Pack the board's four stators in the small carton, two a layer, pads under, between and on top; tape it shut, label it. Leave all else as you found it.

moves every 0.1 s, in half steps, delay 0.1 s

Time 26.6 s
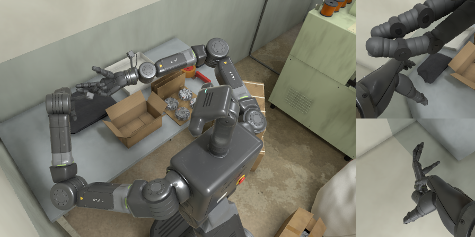C552 R425668431426438474438578491096t515488623i523606624m506606625r490540566l479539560e548675473 L399714428494598519537520409096t515512623i521394624m504394625r487393622l472396602e418723339

R525524680384574487500
R547546670374576491500
R565568650366576497500e514524512
R573578619370570505500e512528512
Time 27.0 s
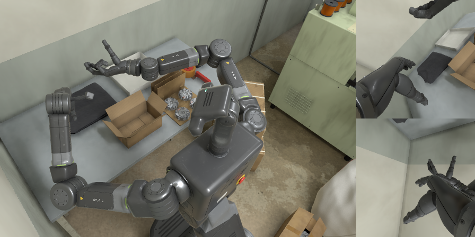C552 R430676470430460559433564463096t515488623i523606624m506606625r490540566l479539560e552679476 L399714428494598520537520409096t515512623i521394624m504394625r487393622l472396602e418723339

R571574587380564515500e514536514
R564568564390560523500e512542514
R558564546402556525500e510542512
R556560538410556527500e510538510
